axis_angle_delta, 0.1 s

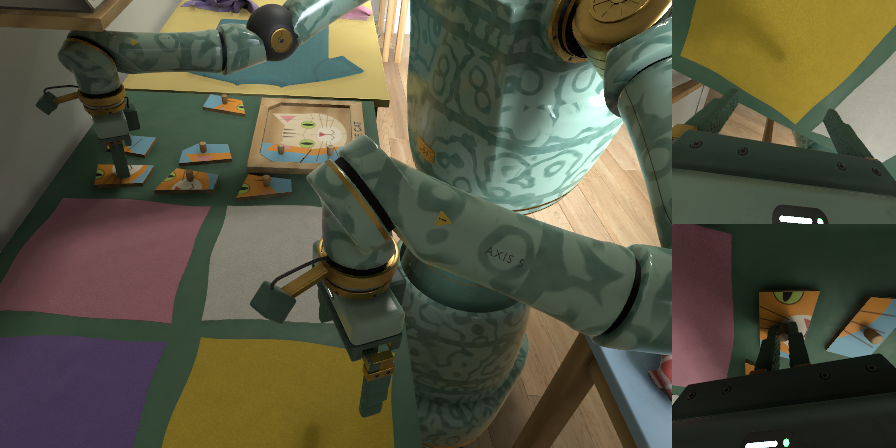R 653 -195 780, 0 0 -100, 10 -100 0, 12. L 439 352 864, -1 0 -100, 0 -100 0, 110. Base. Camera 581 631 1307, -30 -70 -65, -94 35 5

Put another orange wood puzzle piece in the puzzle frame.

right position: -0.2 0.0 0.4; rotation: 0.69 0.71 -0.14 0.1; gripper: 0.7
left position: 0.0 0.0 0.0
